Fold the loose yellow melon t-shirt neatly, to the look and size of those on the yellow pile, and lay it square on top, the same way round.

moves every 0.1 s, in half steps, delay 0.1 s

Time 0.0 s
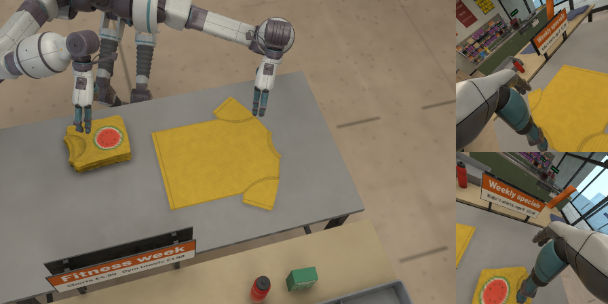C561 R406872496500600500485500401119t521487652i530630654m506630655e310870541 L557874524500600499515501599119t521513652i530370654m506370654e570906620

hold
E490494
E465478
E432457
E400437
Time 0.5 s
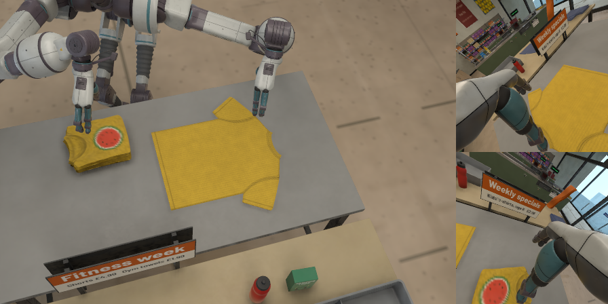C561 R406872496500600500485500401119t521487652i530630654m506630655e310870541 L557874524500600499514501599119t521513652i530370654m506370654e570906620

E381425
E379424
E395434
E427454
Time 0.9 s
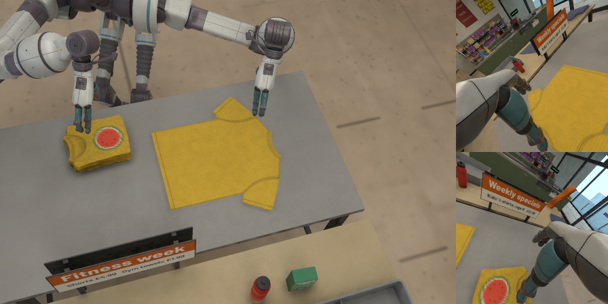C561 R406872496500600500485500401119t521487652i530630654m506630655e310870541 L557874524500600499514501599119t521513652i530370654m506370654e570906620

hold
hold
hold
hold
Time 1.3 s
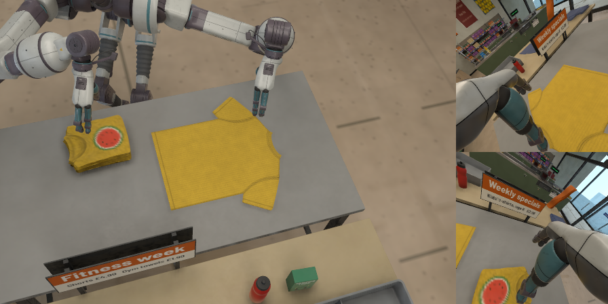C561 R406872496500600500485500401119t521487652i530630654m506630655e310870541 L557874524500600499514501599119t521513652i530370654m506370654e570906620

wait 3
B500501502
B499505506
B498511512
B496516518
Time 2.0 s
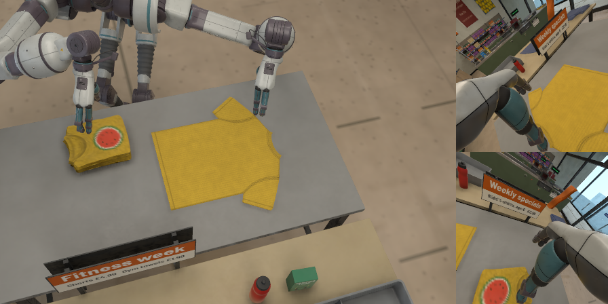C561 R408872496500600500486500401119t521487652i530630654m506630655e312870540 L558874525500600499514501599119t521513652i530370654m506370654e571906621

B495521523
B494526528
B493529533
B492532536
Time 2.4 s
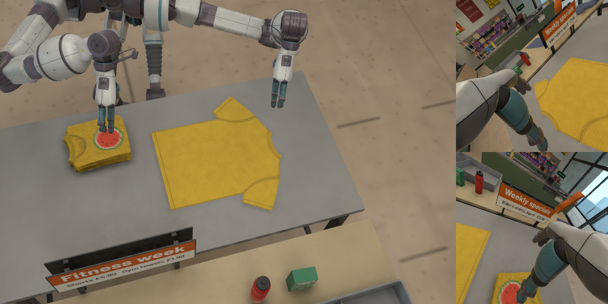C561 R428872498500600500492500400119t521487652i530630654m506630655e329870535 L576874536500600499507501600119t521513652i530370654m506370654e582906633

B492534539
B491536541
B491536542
B491536541
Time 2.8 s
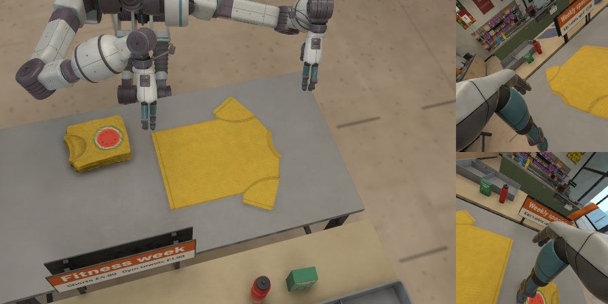C561 R463872503500600500504500400119t521487652i530630654m506630655e360870529 L606874558500600499496501600119t521513652i530370654m506370654e600906656

B491536540
B492535539
B493532536
B493528533
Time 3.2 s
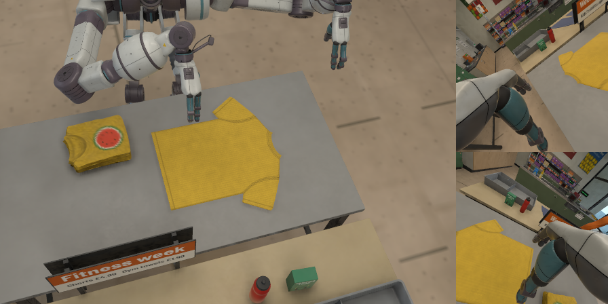C561 R499872514500600500516500401119t521487652i530630654m506630655e394870526 L634874585500600499484501599119t521513652i530370654m506370654e616906681

B494525528
B495521524
B496516518
B498511512
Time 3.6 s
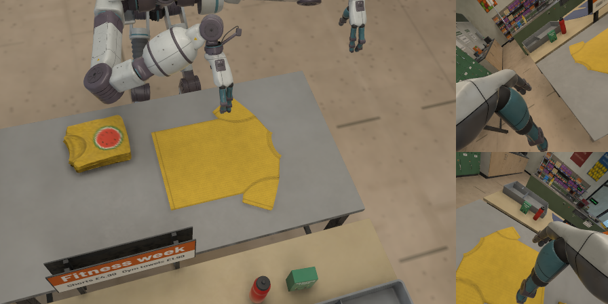C561 R524872524499600500524500403119t521487652i530630654m506630655e418870527 L652874607500600499475501597119t521513652i530370654m506370654e626906701

B499505506
hold
hold
hold
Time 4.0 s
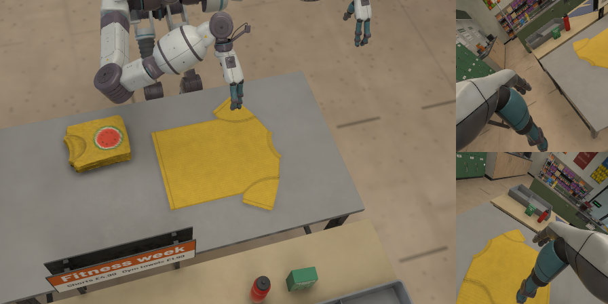C561 R530872527499600500527500404119t521487652i530630654m506630655e424870528 L656874613500600499473501596119t521513652i530370654m506370654e628906706

hold
hold
hold
hold
